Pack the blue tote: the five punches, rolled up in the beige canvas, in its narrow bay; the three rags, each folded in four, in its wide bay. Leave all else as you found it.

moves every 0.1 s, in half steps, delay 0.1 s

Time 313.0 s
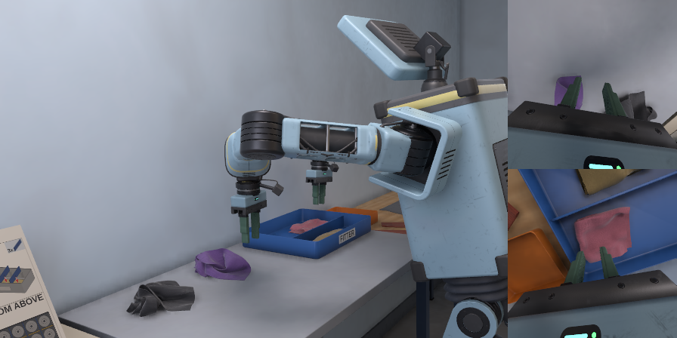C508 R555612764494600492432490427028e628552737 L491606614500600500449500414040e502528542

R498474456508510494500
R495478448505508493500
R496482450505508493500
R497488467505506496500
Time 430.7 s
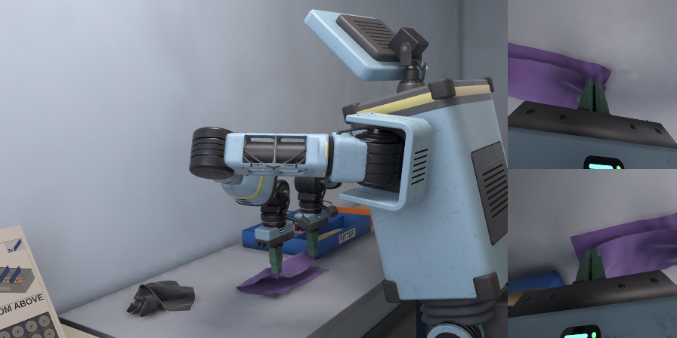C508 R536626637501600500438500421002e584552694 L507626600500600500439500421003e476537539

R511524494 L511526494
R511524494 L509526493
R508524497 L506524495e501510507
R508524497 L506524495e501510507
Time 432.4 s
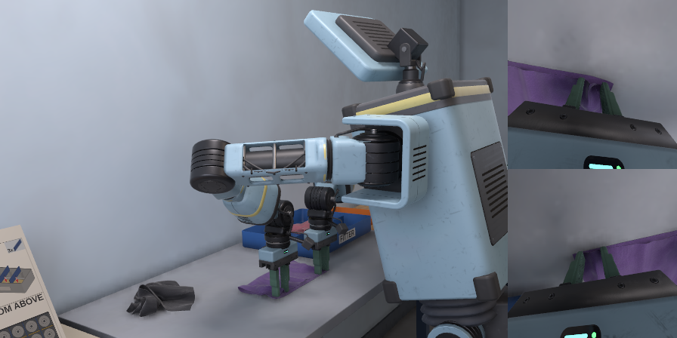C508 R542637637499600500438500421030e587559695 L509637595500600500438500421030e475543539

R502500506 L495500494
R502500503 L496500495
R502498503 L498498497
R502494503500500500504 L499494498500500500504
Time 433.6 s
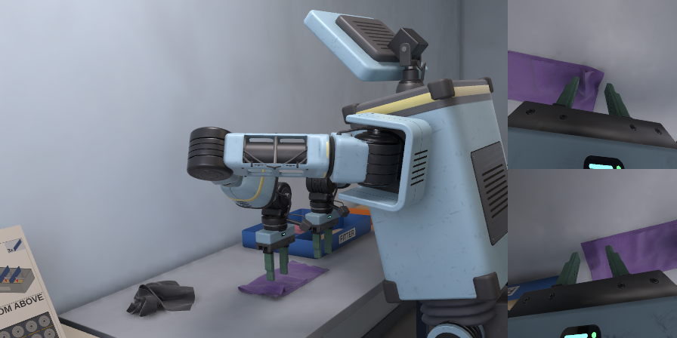C508 R543624639499600500439500421048e589551698 L508624594500600500439500421049e475536534

R500462500 L500462500
Le501486502
hold
L500500500
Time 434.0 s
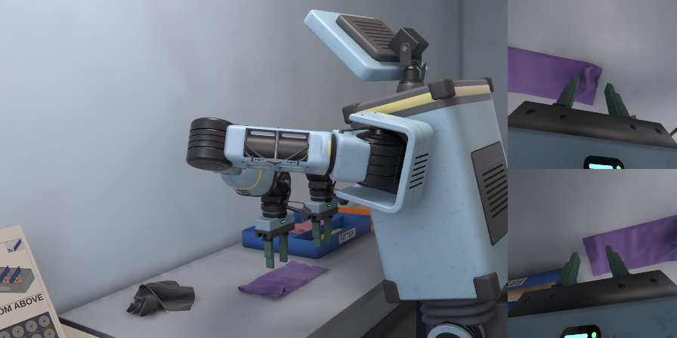C508 R543617639499600500439500421048e589546698 L508617594500600500439500421049e476531532

hold
hold
R500500500
L502500499
hold
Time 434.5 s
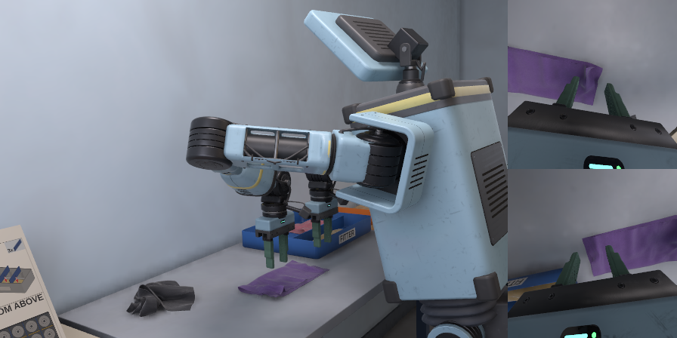C508 R543617639499600500439500421048e589546698 L508617594500600500439500421049e476530532

hold
hold
R489502493500500500506 L474498487500496500500
R480502488499500498509 L450494476500492500500
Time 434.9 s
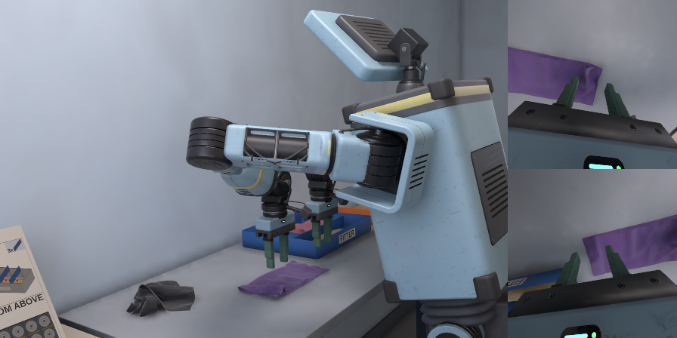C508 R543617639499600500438500421048e589546698 L507617593500600500439500421049e476530532

R474502483 L441492470500492500500
R469504484500498500503 L442490472500492500500
R465508484 L443490473500490500500
R461510483500500500500 L445490475500490500500
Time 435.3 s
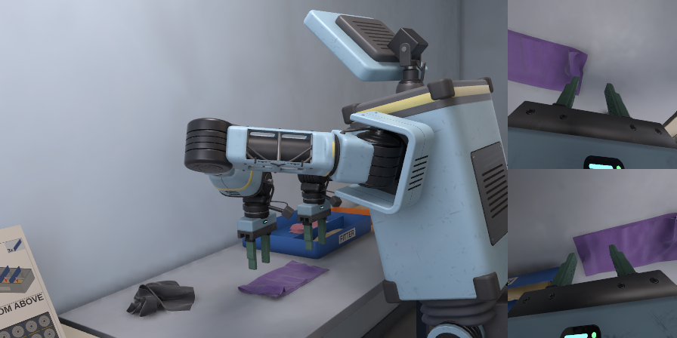C508 R537618635500600500439500421060e584547695 L495615587500600500445500417049e476530520

R453512479 L443492473500492500500
R446516477500500500504 L442492472500492500497e509494463
R446520477 L442492472498490501497
R447522478 L443490473500490503500
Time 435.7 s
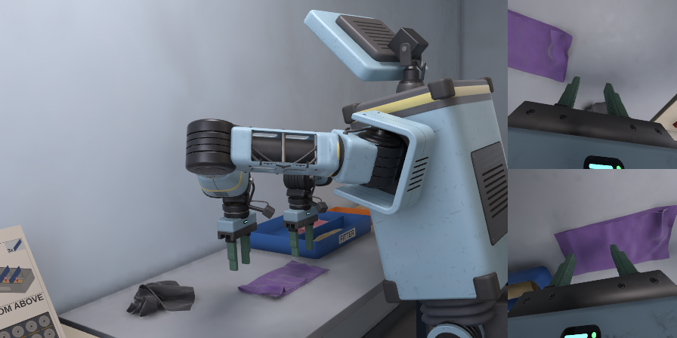C508 R526621631501600500439500421064e577550688 L483613581501600500450500413046e477530511

R452526482 L445492472500492500500
R456528483501500502504 L443490473500492500500
R467528488 L443490473500490500500
R478528492 L443492473500490500500
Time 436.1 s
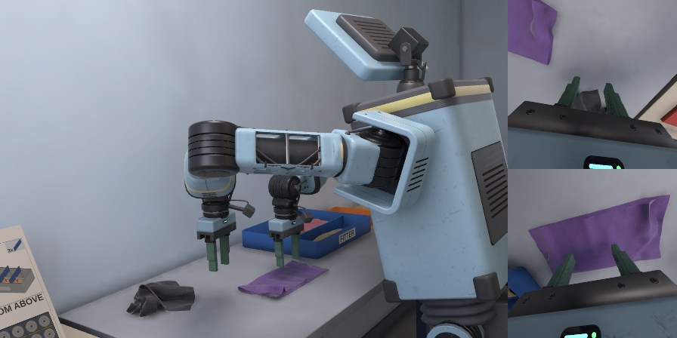C508 R516627627500600500439500421068e570553680 L470611575500600500456500410046e479531504

R490528497 L445492472500492503500
R497532500 L445490472500492503500
R500536500 L443490473500490500500e504496489
R500534500 L447492475500490500500
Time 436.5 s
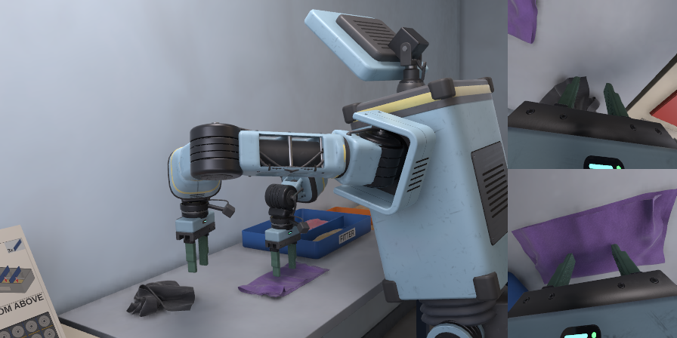C508 R514634626500600500439500421068e568557676 L458609569500600500463500407046e481532500

R500520500 L468496485
hold
hold
hold
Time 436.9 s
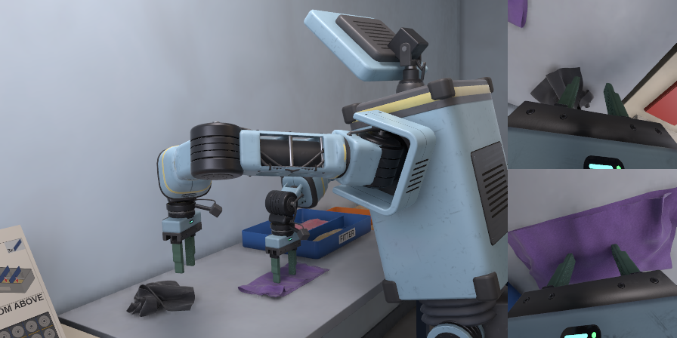C508 R514637626500600500439500421068e568560676 L452608566500600500466500406046e481531498

hold
R500502500 L500500500
R500504500
R500506500
R500506500
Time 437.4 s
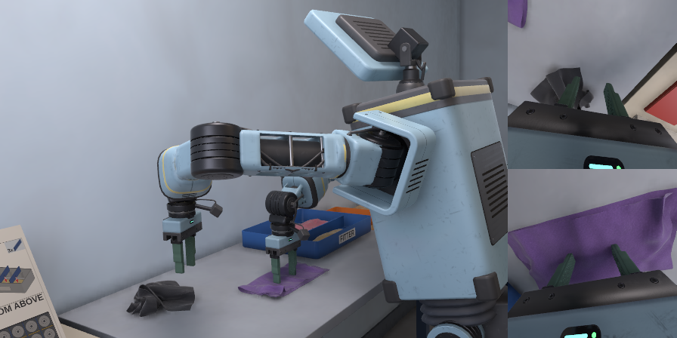C508 R514638626500600500439500421068e568560676 L453608566500600500466500406046e481531499

R500508500
hold
hold
hold
hold
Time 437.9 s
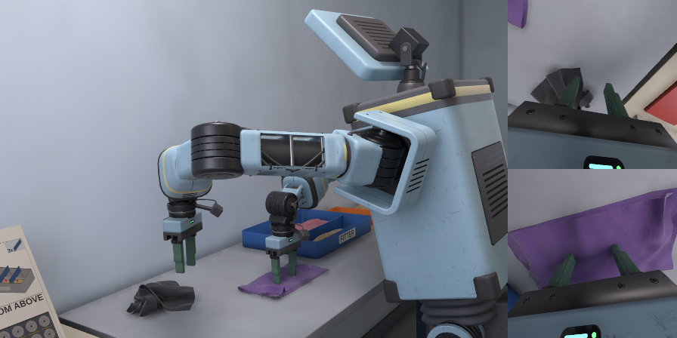C508 R514638626500600500439500421068e568560675 L453608566500600500466500406046e481531499

R500506500499500498490
R500506500499500498490
R501506502500500500496
hold
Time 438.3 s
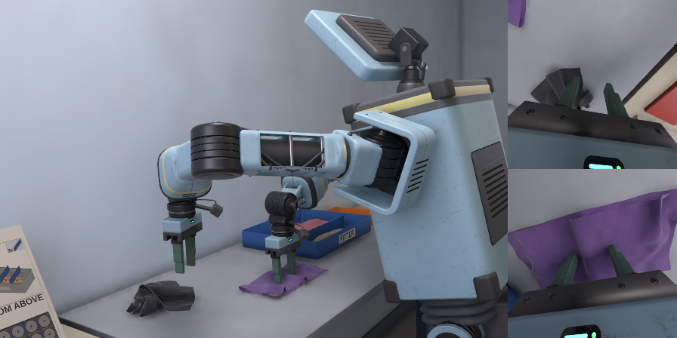C508 R514638626500600500439500421058e568561675 L453608566500600500466500406046e481531499

hold
R500506500500500500497
hold
hold
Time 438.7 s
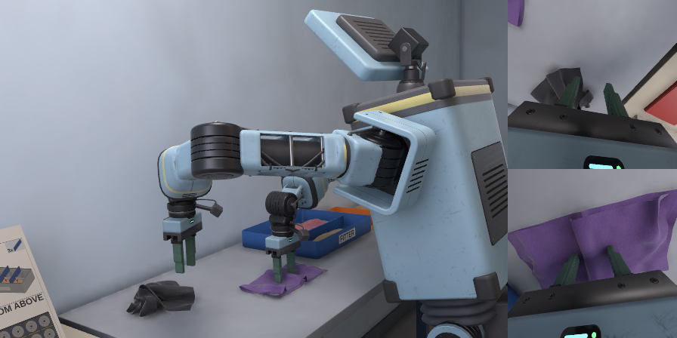C508 R514638626500600500439500421052e568560676 L453608566500600500466500406046e481531499

R501506502500500500490
hold
R501506502500500500497
hold
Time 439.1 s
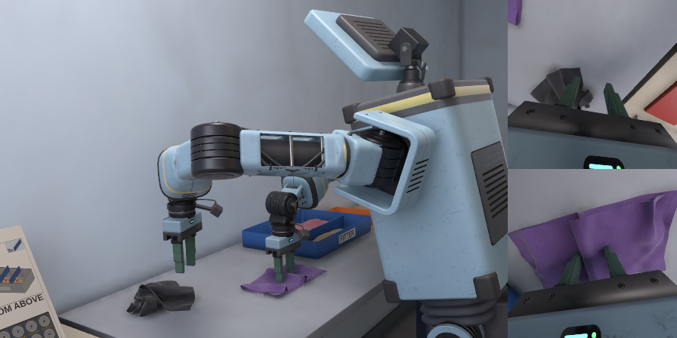C508 R514638626500600500439500421040e568560676 L453608566500600500466500406046e481531499

hold
hold
R500508500499500498490
R500508500499500498490
R503506500500500500497
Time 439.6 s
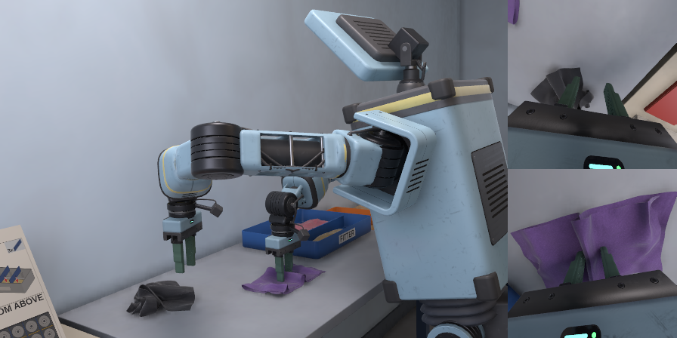C508 R514638626500600500439500421030e568561676 L453608566500600500466500406046e481531499

hold
hold
R500506500
R500508500500500500490
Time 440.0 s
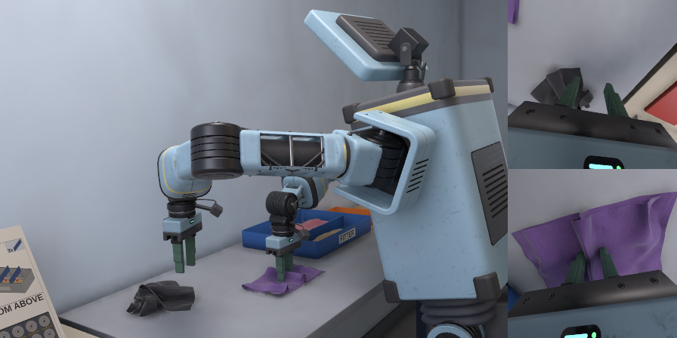C508 R514638627500600500439500421028e568560676 L453608566500600500466500406046e481531499

R500508500500500500490
R500506500499500498496
hold
R501508502500500500497
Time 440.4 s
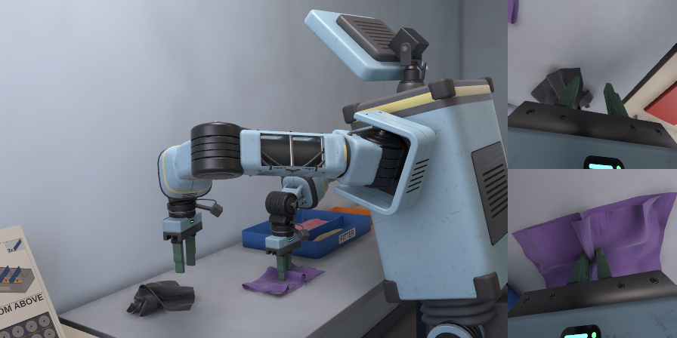C508 R514638626500600500439500421015e568561676 L453608566500600500466500406046e481531499

hold
R502506499500500500494
R500506500500500500494
R501506502
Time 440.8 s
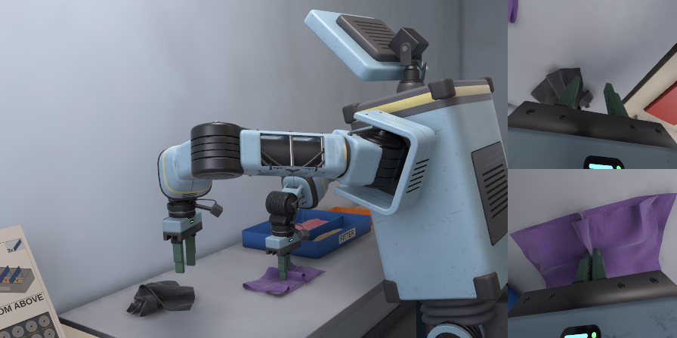C508 R514638626500600500439500421004e568561676 L453608566500600500466500406046e481531499

hold
hold
R501508502
hold
hold
R501506502
hold
hold
hold
R501508502
hold
hold
R501506502
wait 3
R501508502
hold
hold
R501506502
hold
hold
R501508502
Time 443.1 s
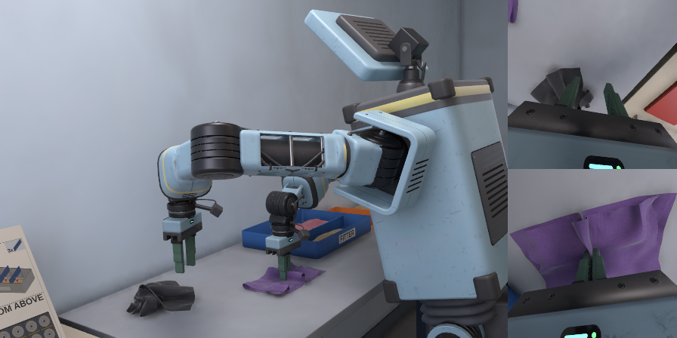C508 R514638626499600500439499421004e569561676 L453608566500600500466500406046e481531499

hold
R501506502
hold
hold
R501508502
hold
R501506502
hold
hold
R501508502
hold
R501506502
hold
hold
R501508502
hold
hold
R501506502
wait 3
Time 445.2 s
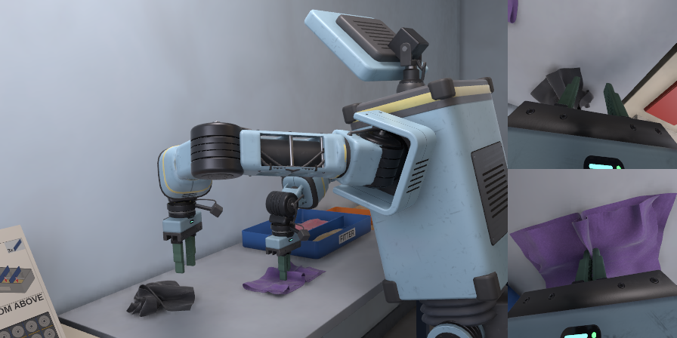C508 R514638626499600500439499421004e569561676 L453608566500600500466500406046e481531499

R501508502
hold
hold
R501506502
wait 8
R501498502502500499512
R504494502500500497526
R503494500500500497500
R500496500502500499521
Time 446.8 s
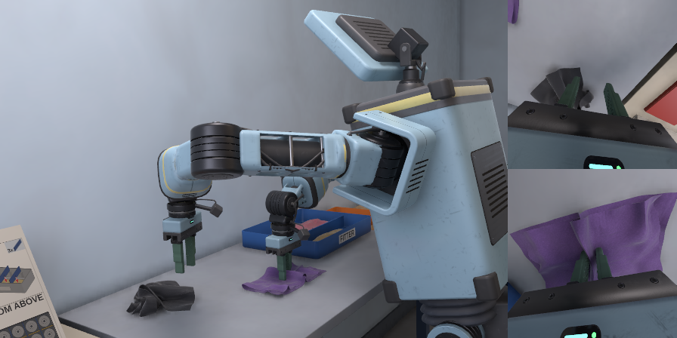C508 R514637627500600500439500421022e568560676 L453608566500600500466500406046e481531499

R499498498500500500500
R500498500500500500513
hold
hold
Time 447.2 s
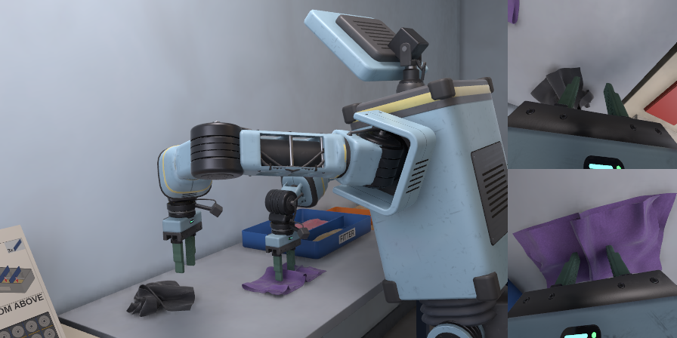C508 R514636627501600500439501421056e568560676 L453608566500600500466500406046e481531498

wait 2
R500504500
R500506500
R500510500
R500510500
